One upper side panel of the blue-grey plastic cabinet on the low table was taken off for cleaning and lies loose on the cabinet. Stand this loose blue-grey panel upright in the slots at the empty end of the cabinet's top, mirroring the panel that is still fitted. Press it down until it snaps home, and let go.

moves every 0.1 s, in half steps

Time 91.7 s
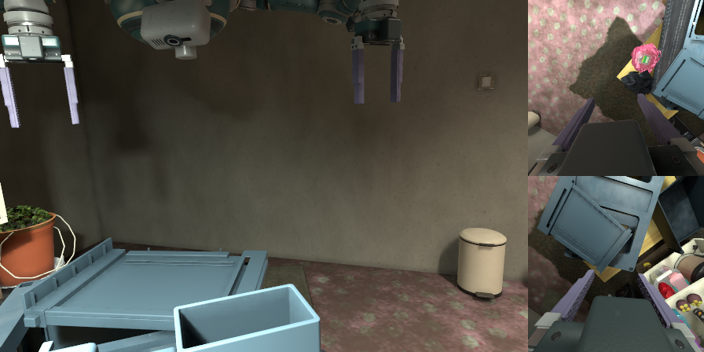C511 R402503409500600500410500457080e352445433 L554502426500600500409500458080e547441481

hold
L501506496496504499500
L502514488491510495500
L503522480486518493500
L502530471480524491500
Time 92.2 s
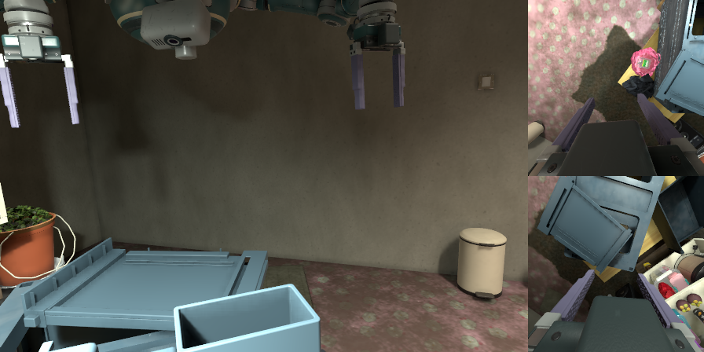C511 R402503409500600500410500457080e352445433 L555505423503600493406501466080e547442482

L503534469477528487500
L501532468477530487500
L499532468477530487500
L499532468475530487500
L496530469475530487500
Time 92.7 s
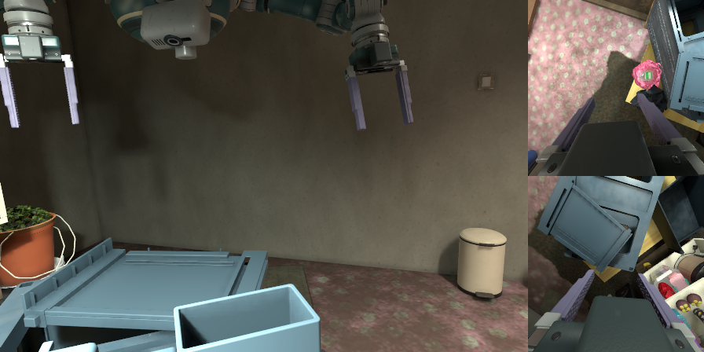C511 R402503409500600500410500457080e352445433 L555513415510595471401507491080e546447486

L495528473475528487500
L494528475475528487500
L494528476476528485500
L490526475476528485500
L487524478476528485500
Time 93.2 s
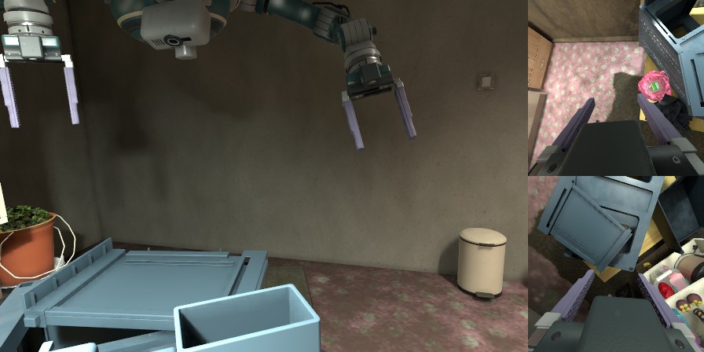C511 R402503409500600500410500457080e352445433 L553521408510585449403520514080e545451491

L486522480476528485500
L485522482476526485500
L483520483476526485500
L479518486476528485500
L479516488476528483500
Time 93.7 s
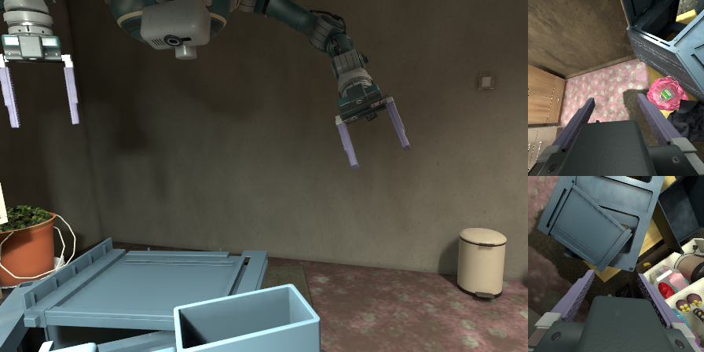C511 R402503409500600500410500457080e352445433 L548526404506571430412537530080e543456494

L478514490476526483500
L476512491476526483500
L473510492474526482500
L472510496474526482500
L468510499476526483500
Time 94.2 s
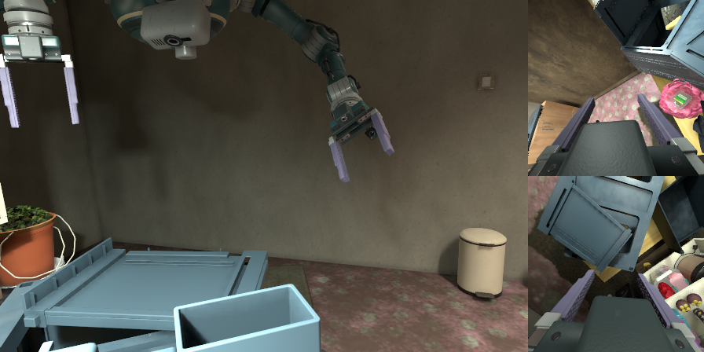C511 R402503409500600500410500457080e352445433 L541529402497554416428557539080e539462496

L468506501477524481500
L465504502475524480500
L462504505475524480500
L461502507475522480500
L458502510473522480500
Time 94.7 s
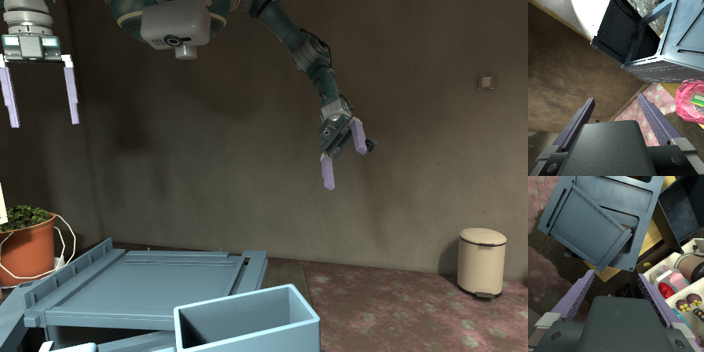C511 R402503409500600500410500457080e352445433 L532530403486536408448577538080e532469497

L455502512474522478500
L453500513474522478500
L452498517473522480484
L451496518473520480500
L450496520474520478500
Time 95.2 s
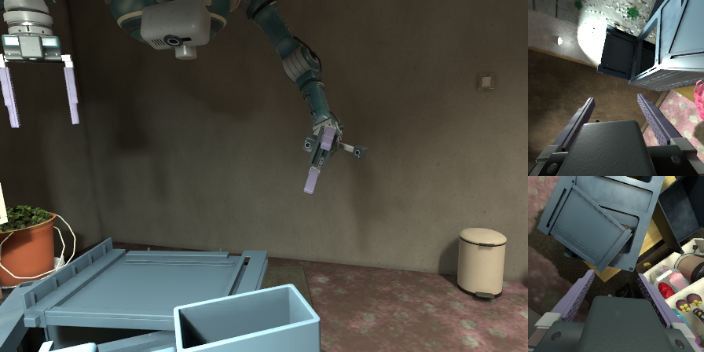C511 R402503409500600500410500457080e352445433 L520529407473517405470592525080e525474496

L448496520474520478500
L450494520474520478500
L448492522474520478500
L449492524476520479500
L454494522480518480500
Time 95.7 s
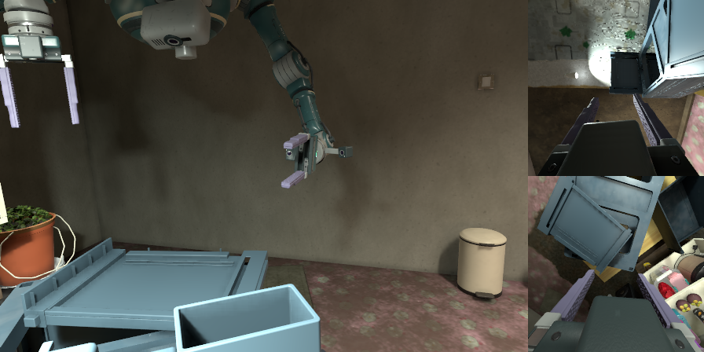C511 R402503409500600500410500457080e352445433 L507528413459503409492599507064e518478492

L464494517482514485500
L477494511488510492500
L487496506493506495500
hold
hold
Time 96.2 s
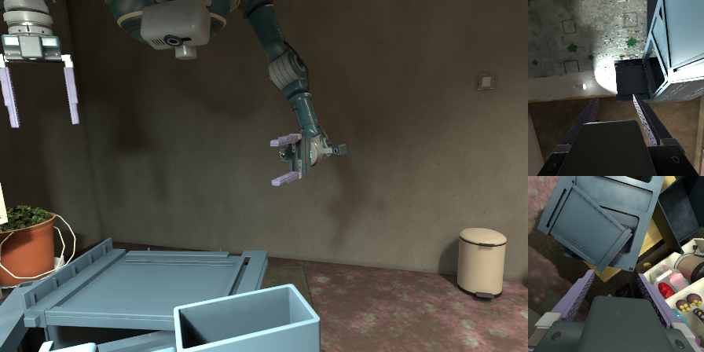C511 R402503409500600500410500457080e352445433 L502527415454499411499600499064e515478489

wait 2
R500506500e500506500 L500506500e503506503
R500516500e500516500 L500516500e503516503
R500528500e500528500 L500528500e501528503
R500536500e500536500 L500536500e500536500
R500544500e500544500 L500546500e488542481
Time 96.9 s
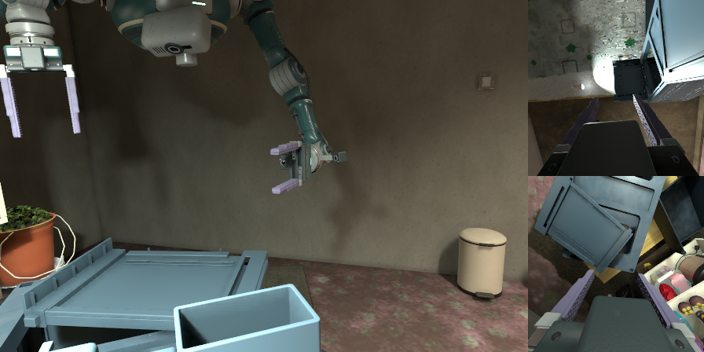C511 R402509409500600500410500457080e352450433 L502532415454499411499600499064e515483489

R500554500e501548503 L501554498e476544461
R500556500e501552503 L501558498e479546469
R500552500e502550501 L500554500e493546491
R500548500e500548500 L500550500e500546500
R500548500e500548500 L500552500e500548500
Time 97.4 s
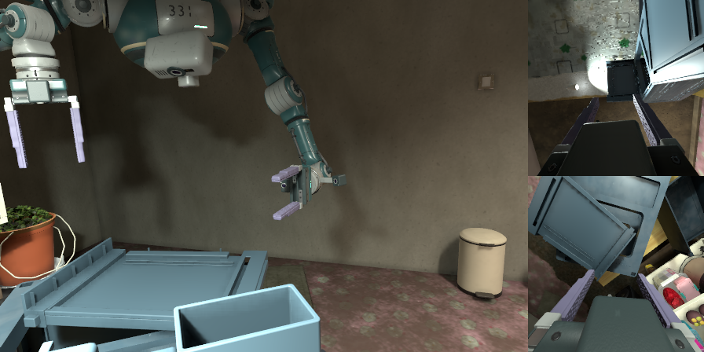C511 R402522409500600500409500457080e352463434 L502545415454499411499600500064e512495484

R500548500e500548500 L501550498e500546500
R500548500e500548500 L501550498e500546500
R500546500e500548500 L503548499e502546501
R500546500e500546500 L502548501e502546501
R502550501e500548500 L500552500e498548499
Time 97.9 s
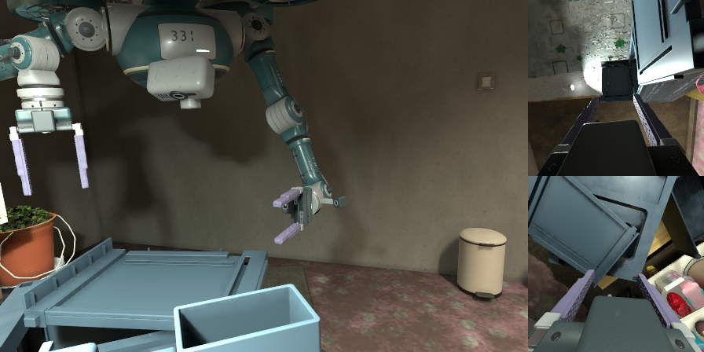C511 R402535409500600500410500457080e352475434 L502558415454499411499600500064e512508484

R500548500e500548500 L500550500e499546502
R500548500e502550501 L500552500e498546499
R500548500e500548500 L502550501e501546503
R500548500e500548500 L501550498e500546500
R500546500e500546500 L501548498e500546500
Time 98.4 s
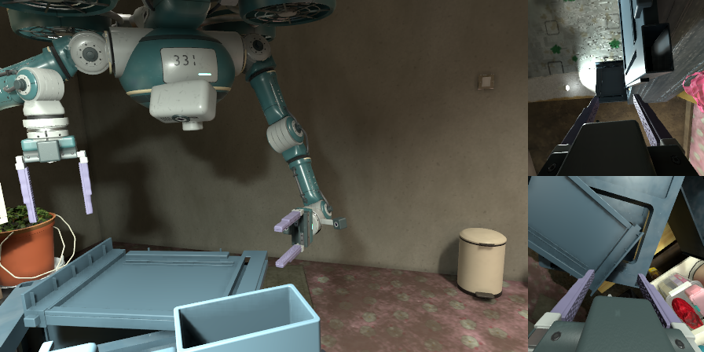C511 R402547409500600500410500457080e352488434 L502570415454499411499600500064e512520484

R500546500e500548500 L501548498e500546500
R500546500e500546500 L500548500e501546503
R500540500e501544498 L502542501e515548522
R500532500e499538497 L502534501e526542541
R500520500e501526498 L502522501e520526528
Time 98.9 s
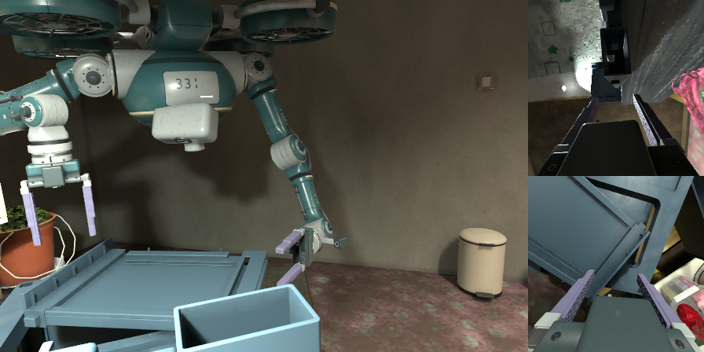C511 R402558409500600500410500457080e352499433 L502581415454499411499600499064e515532488

R500510500
L498502499
hold
hold
hold
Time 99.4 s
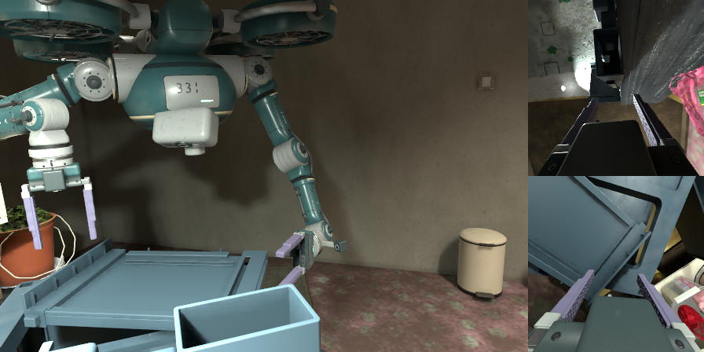C511 R402559409500600500410500457080e352501433 L502582415454499411499600499064e515534489

L481500500
L458500498
L437502499
L429502498
L433500497
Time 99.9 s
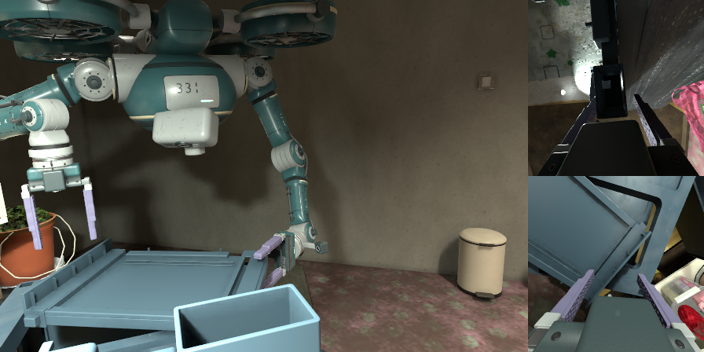C511 R402559409500600500410500457080e352501433 L489583415454499411499600499064e514535495

L443500499500500500484
L462500499
L475500499
L487500500
hold
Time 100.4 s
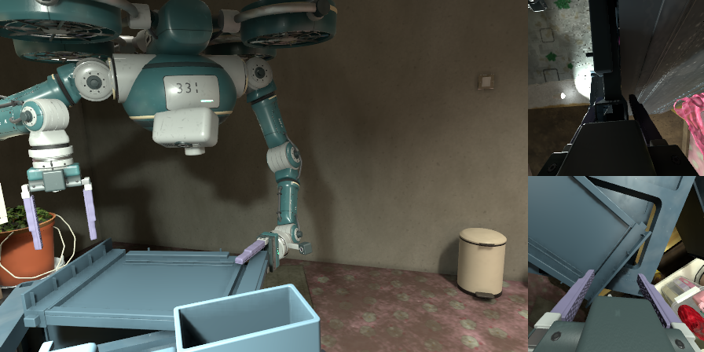C511 R402559409500600500410500457080e352501433 L482582414454499411499600499048e511537498

hold
L500500500500500500460
L500500500500500500460
L500500500500500500461
hold
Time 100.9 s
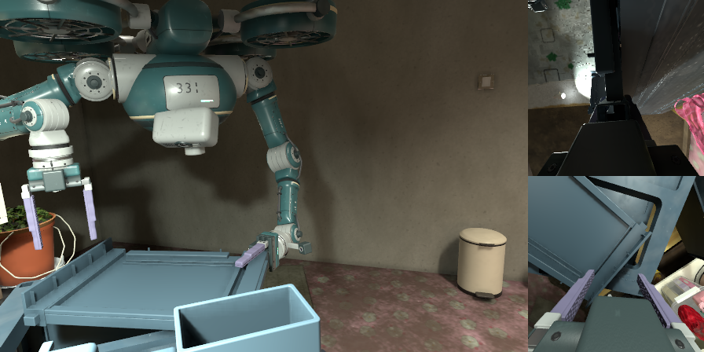C511 R402559409500600500410500457080e352501433 L482582414454498411499600499031e511536498

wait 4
R500498500
R500492500e500490500 L500494500e499492502
R500482500e500480500 L500484500e499480502
R500470500e500468500 L502470501500500500500e500468500
R500460500e500460500 L500456500e500460500
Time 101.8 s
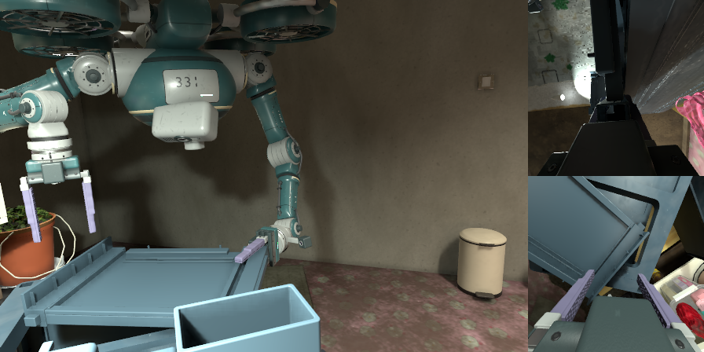C511 R402554409500600500410500457080e352497433 L482579414454501411501600500031e512533498

R501452498e500454500 L500444500498500506500e502456505
R498448499e500454500 L500440500497500508500e505456510
R500452500e500456500 L500446500e504458506
R500458500e500460500 L498452499e499460502
R500462500e500460500 L498458499e497460497
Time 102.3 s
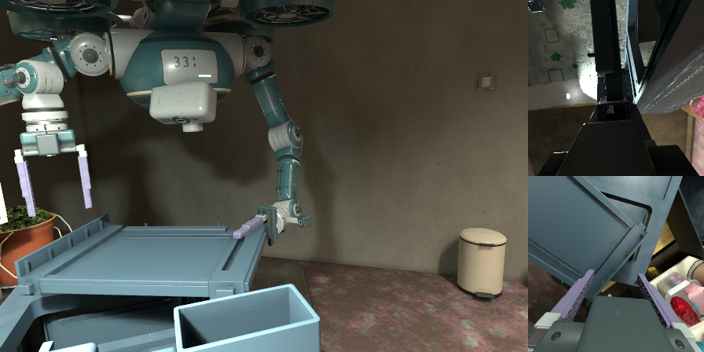C511 R402542409500600500410500457080e352486433 L482566414454500411500600500031e513522500

R500464500e500462500 L500460500498500506500e497460497
R500464500e500462500 L500460500e497462497
R501462498e500462500 L500458500e498460499
R501462498e500462500 L500458500e497460501
R500462500e500462500 L500458500e499460502
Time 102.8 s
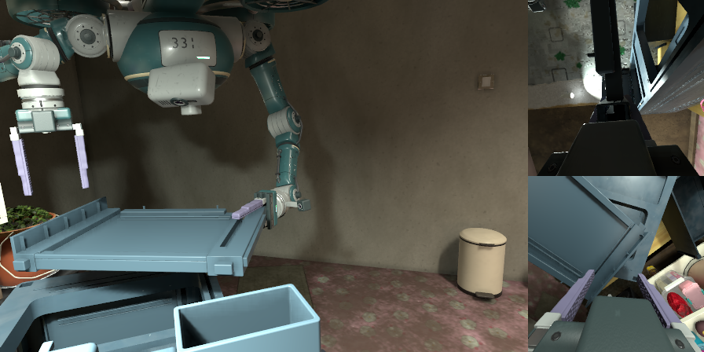C511 R402532409500600500410500457080e352476433 L482556414454499411499600500031e513512500

R500464500e499464502 L498462499e498462499
R500466500e501466503 L498464499e497462497
R500464500e501464503 L500462500e496462499
R500462500e500462500 L500458500e497460501
R500462500e500460500 L500458500e499460502
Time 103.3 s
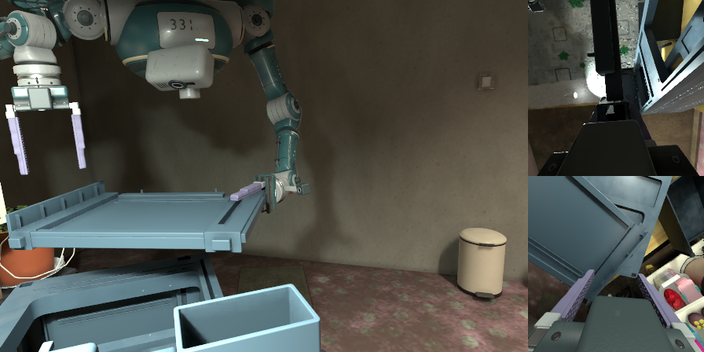C511 R402523409500600500410500457080e352467433 L482547414454499411499600500031e513503500

R500466500e501464503 L500462500e497462497
R500466500e501464503 L500462500e497462497
R500462500e500462500 L498458499e498460499
R501462498e500462500 L498460499e498460499
R500462500e500462500 L500460500e498460499
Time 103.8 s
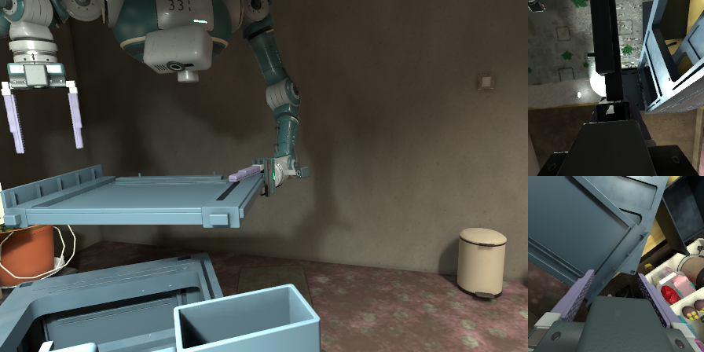C511 R402514409500600500410500457080e352457433 L482537414454499411499600500031e513494500

R500462500e499462502 L501458498e498460499
R500462500e499462502 L501460498e498460499
R500464500e502464501 L500462500e498462499
R500466500e502466501 L498462499e496462499
R500464500e502464501 L500460500e497462501
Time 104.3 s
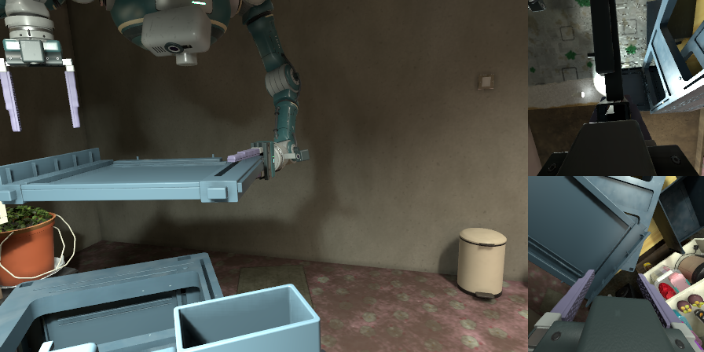C511 R402504409500600500410500457080e352448433 L482528414454499411499600500031e513484500

R501466498e501464503 L500462500e494462498
R501474498e501466503 L500472500e490464488
R500486500e501478503 L498482499e490474488
Re501490503 Le492488493
hold
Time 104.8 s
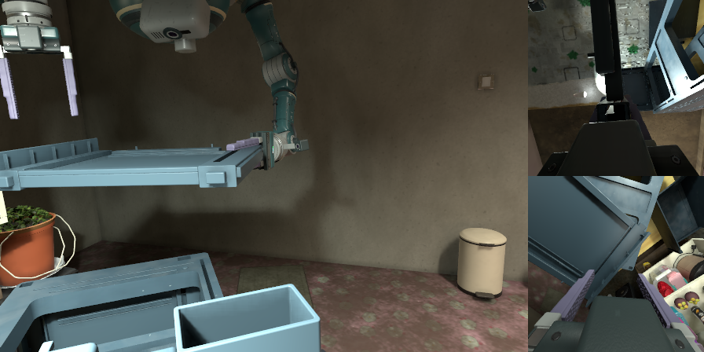C511 R402500409500600500410500457080e352441433 L482523414454499411499600500031e511477498

hold
L491504501507498505500
L482512502515496505500
L469520508523496508500
L462524512531496509500
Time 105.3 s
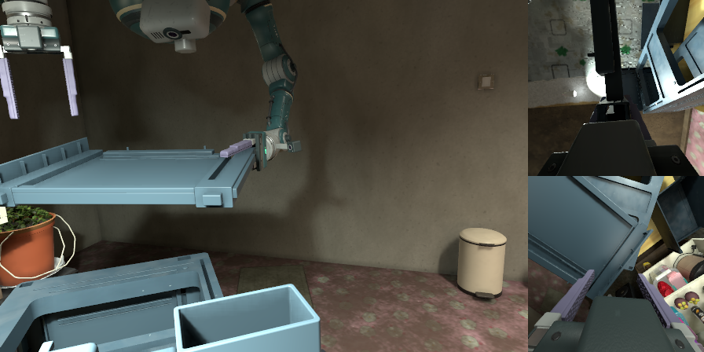C511 R402500409500600500410500457080e352441433 L477527415457511411498599513031e511477502

L454524515535496510500
L455520518535494510500
L457516521535496510500
L457514521535496508500
L458510523535496510500
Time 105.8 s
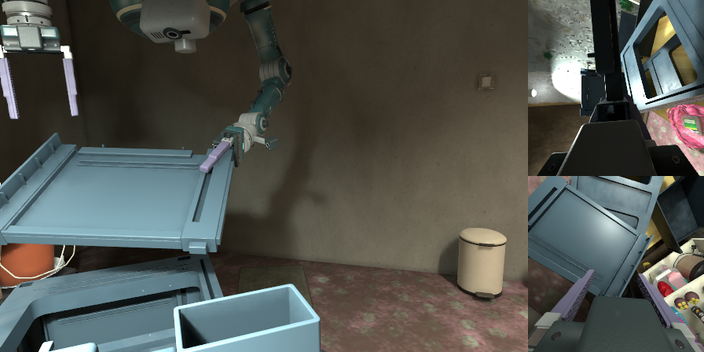C511 R402500409500600500410500457080e352441433 L467533420461540417494589546031e509477511

L457508525533494510500
L459506530533494510500
L459504532533494508500
L460502535535492508500
L460500535535492508500e445498516
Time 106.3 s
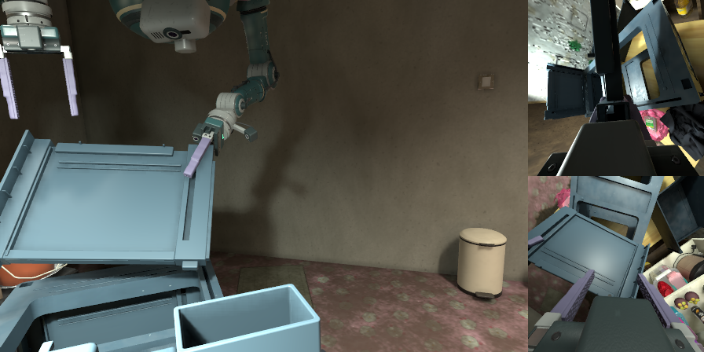C511 R402500409500600500410500457080e352441433 L457536428466565432487568572031e499478516

L461498537533492510500e445496512
L460496541533492508500e450496508
L464496542534490506500e454498503
L463496544534492506500e456498497
L465498545533492508500e462496495
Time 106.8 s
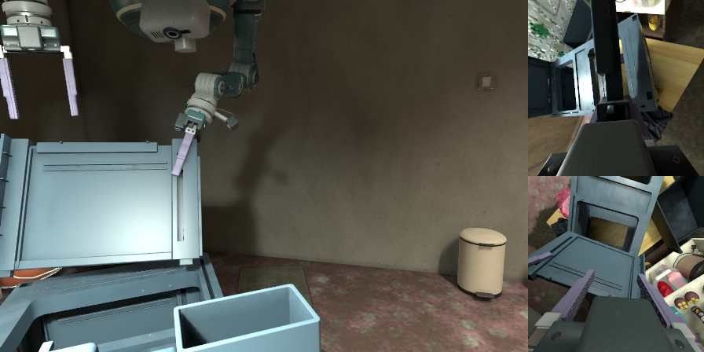C511 R402500409500600500410500457080e352441433 L448535439469583454480541589031e485477518

L467498545533492508500e462494493
L472500541530492506500e467494492
L476504536526492505500e473496492
L481504529519494505500e481498493
L486502522513496505500e487498493
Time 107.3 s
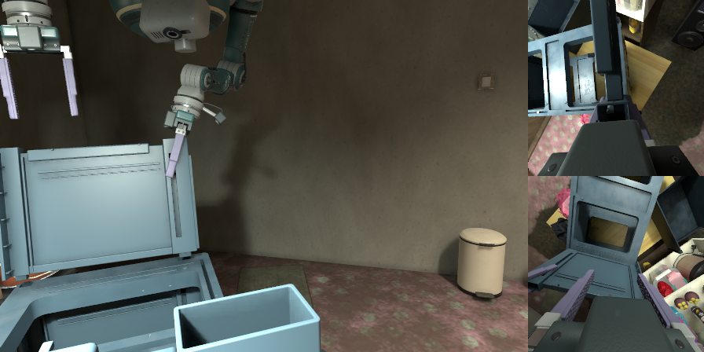C511 R402500409500600500410500457080e352441433 L442536448471592474473518595031e476476517

L490500516509498505500e493498495
L493500508505498504500e495498496
L497498503e499500496
L497498501e501500498
L499498502499500504500e503502499
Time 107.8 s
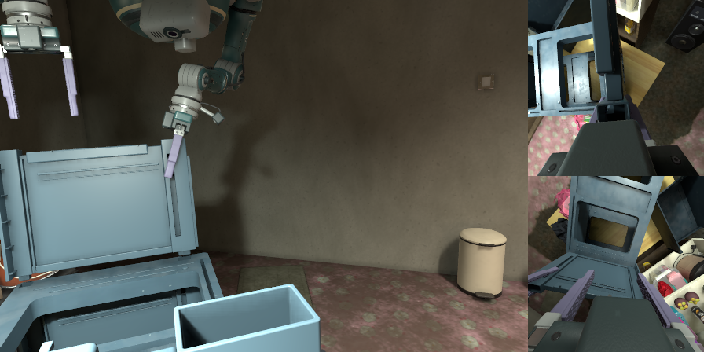C511 R402500409500600500410500457080e352441433 L441537450471593478472514595031e474475516

Le501502498
hold
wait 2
L499504497499500502500
L499510496
L499512496
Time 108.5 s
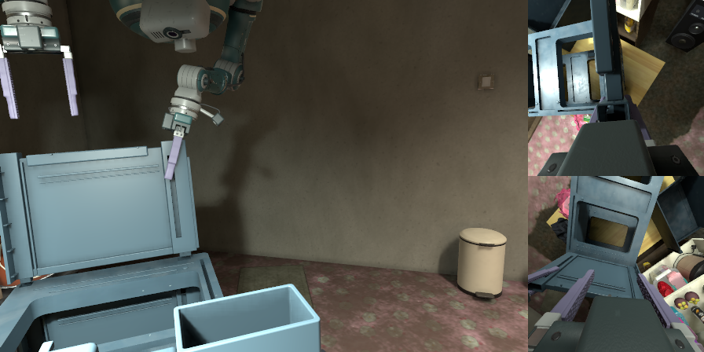C511 R402500409500600500410500457080e352441433 L441538450472593478472514595031e474475515

L499508497
L496504501
L494502500
L493502502
L490500503
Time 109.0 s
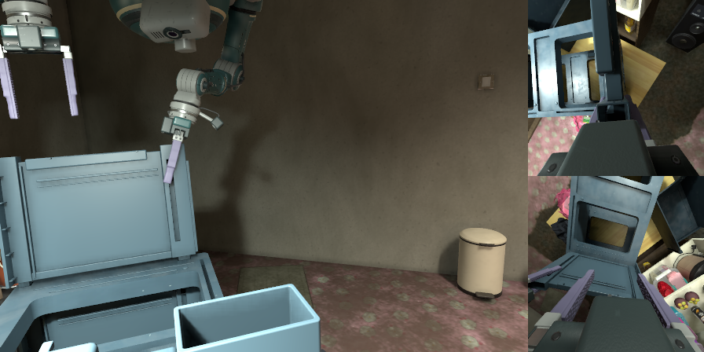C511 R402500409500600500410500457080e352441433 L440540449472593478472514595031e474475515

L493500508
L496500511
L496500511
L498502506
L499504502
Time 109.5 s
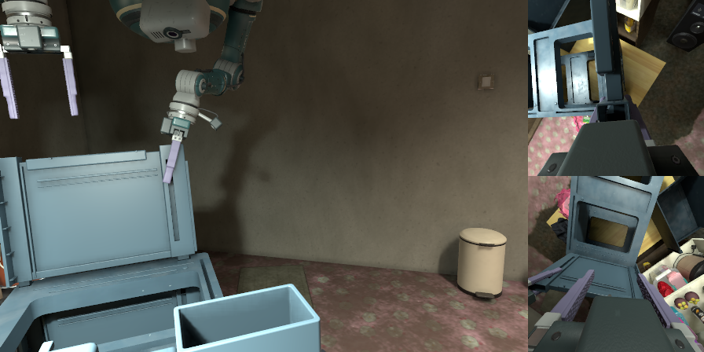C511 R402500409500600500410500457080e352441433 L439540451472593477472515595031e474475517

L501506496503500503500
L504504484509500505500
L505500474514500507500
L507500469518500509500
L508500471516500508500
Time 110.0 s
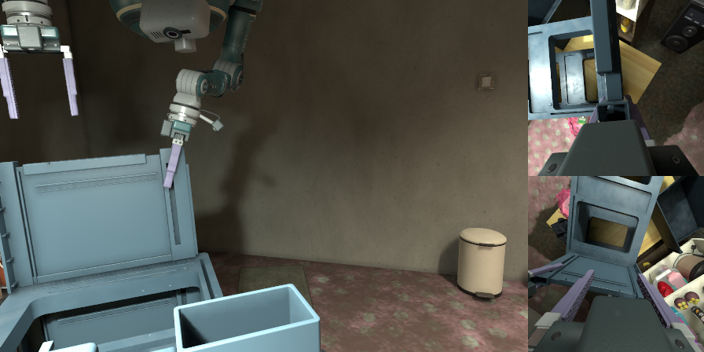C511 R402500409500600500410500457080e352441433 L441542446470594486471505596031e474477508

L504500482510500508500e509506463
Le508502484
hold
hold
L499504497499500502500e506502494
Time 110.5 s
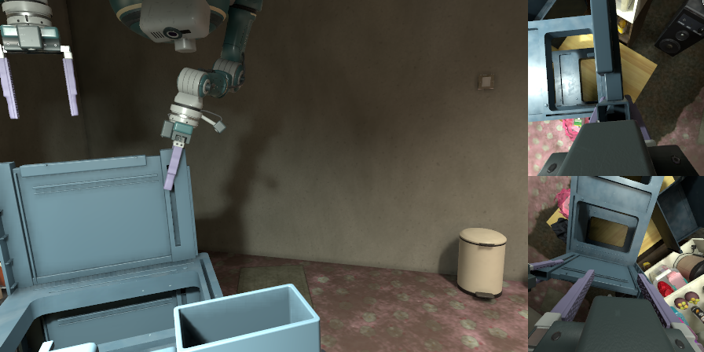C511 R402500409500600500410500457080e352441433 L442542444468594491471500596031e475477503

L499508497500500500500e510502489
L498512499501500496500e509502486
L496516501502500494500e505502485
L496520501e501502485
L496522501503500492500e495502485
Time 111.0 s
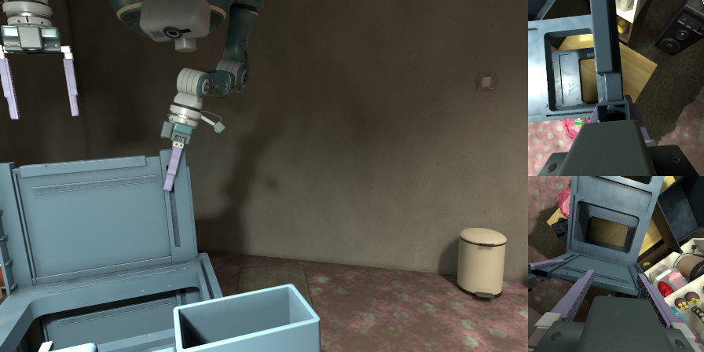C511 R402500409500600500410500457080e352441433 L442542444468594491472500596031e477478502

Le493500485
L496522499
hold
L498498499499500504500
hold
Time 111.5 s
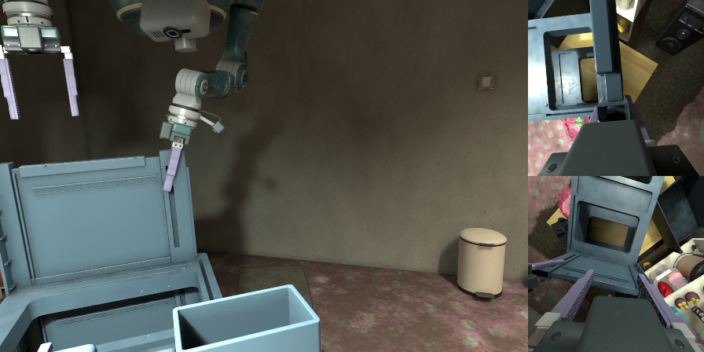C511 R402500409500600500410500457080e352441433 L441542444469595491472500596031e477478502

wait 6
L496494499
L496492499
hold
hold
hold
L499496497500500500513
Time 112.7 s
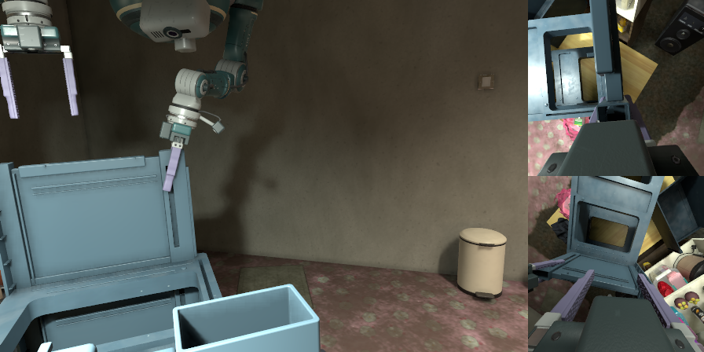C511 R402500409500600500410500457080e352441433 L441542444469595491471500596031e477478502

L499498497
L501498498
L504498499500500500537
L522496504
L548500515
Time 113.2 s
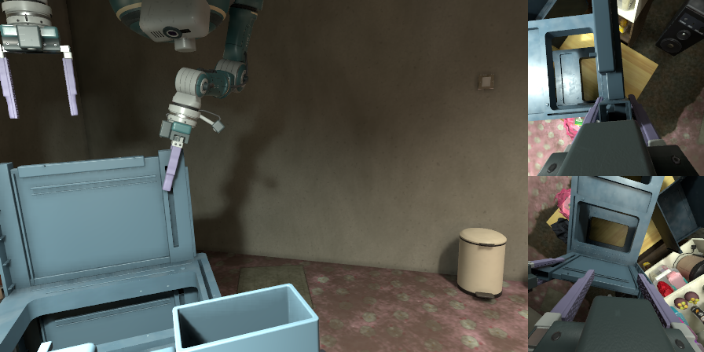C511 R402500409500600500410500457080e352441433 L442542444469595490471500596050e478478502

L574498524
L594494529
L606494532
L602494530
L584496526e545494529
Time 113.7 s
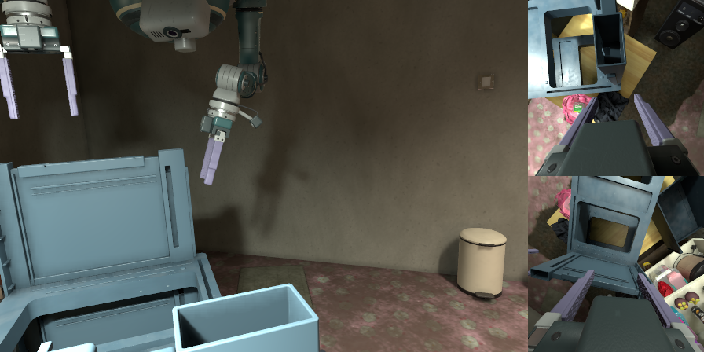C511 R402500409500600500410500457080e352441433 L465540451469595490471500596068e492479511

L563498519
L533500510
hold
hold
L500500500
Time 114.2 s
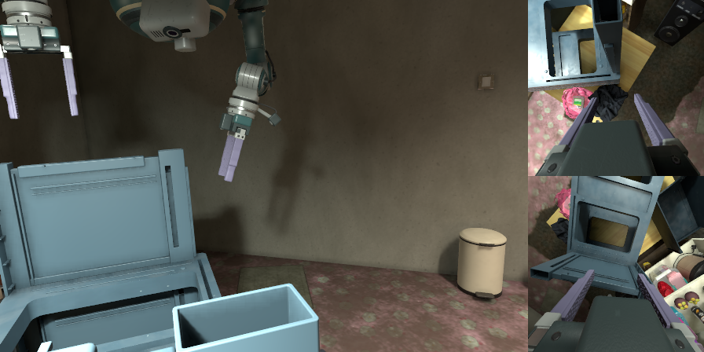C511 R402500409500600500410500457080e352441433 L473540453469595491471500596068e496478514

hold
hold
hold
hold
hold
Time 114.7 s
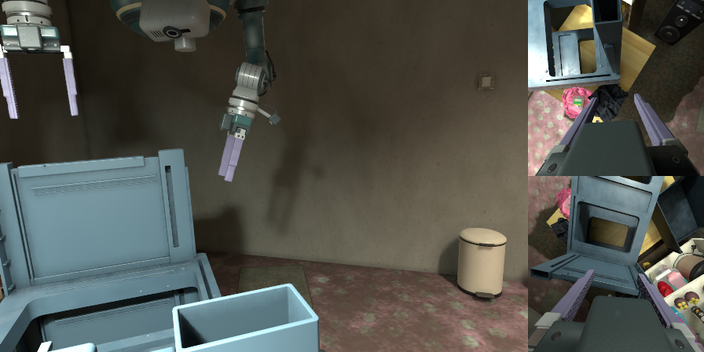C511 R402500409500600500410500457080e352441433 L473540453469595491471500596068e496478514

done
